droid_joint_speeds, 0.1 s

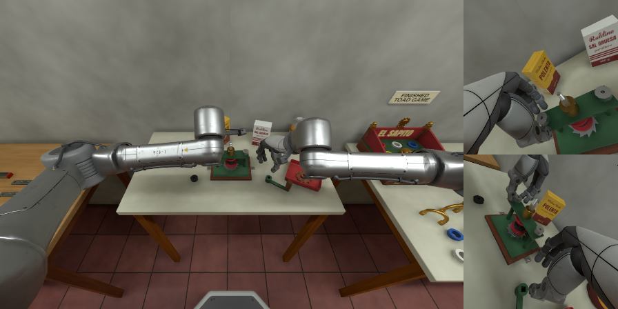R joints 56 61 -70 133 39 -64 60, 557 -131 854, 1 -1 -100, 86 52 0, 39, tips 14 23 134, 26 78 135, 7 78 135, -11 43 71. L joints 60 36 -66 120 33 -102 95, 610 55 869, 0 -1 -100, -98 -18 0, 31, tips 15 -27 134, 26 -74 136, 7 -74 135, -11 -43 71. Torso joints 642. Base. Head 0 46. Camera 136 -2 1342, 69 0 -72, 0 -100 0

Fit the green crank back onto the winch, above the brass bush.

[-0.05, 0.13, -0.17, -0.16, 0.26, 0.66, -0.88, 0.63, 0.000, 0.000, 0.000, 0.000, 0.000, 0.000, 0.000, 0.000, 0.000, 0.000, 0.000, 0.000, 0.00, 0.00, 0.00, 0.00, 0.00, 0.00, 0.00, 0.70, 0.000, 0.000, 0.000, 0.000, 0.000, 0.000, 0.000, 0.000, 0.000, 0.000, 0.000, 0.000, 0.000, 0.000, 0.000, 0.00, 0.00, 0.00]
